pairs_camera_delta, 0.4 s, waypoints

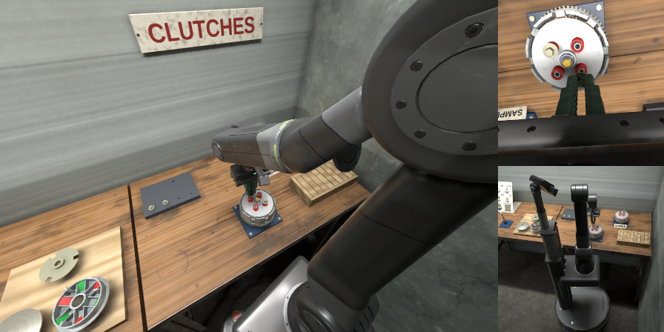R 5 81 607, 0 71 71, -90 31 -31, 9. Base. Head 50 45. Camera 1476, 0 -71 -71

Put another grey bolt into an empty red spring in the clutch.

position x=-1 y=+3 z=+3 rotation rx=+0.0 ry=+0.1 rz=+0.1 grip=-9 | base forward=+0 left=+0 turn_left=+0.0
